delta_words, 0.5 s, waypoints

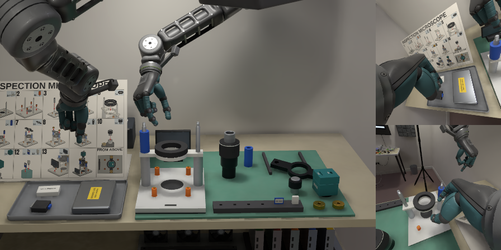R -79 509 1429, 41 87 -28, -57 0 -82, 27, tips 15 18 124, 15 76 125, 7 44 74, -10 40 66. L -278 502 1258, 0 100 0, 43 0 -90, 0, tips 21 -44 80, 17 -48 125, 6 -43 75, -10 -40 66. Base. Camera 701, 0 35 94, 100 1 0

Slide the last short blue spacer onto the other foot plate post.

R right 169 down 54 away 81 ccw 12 close 1t500500500m500500500r500500500 L right 0t500500500i500500500m500500500r500500500 B500500500
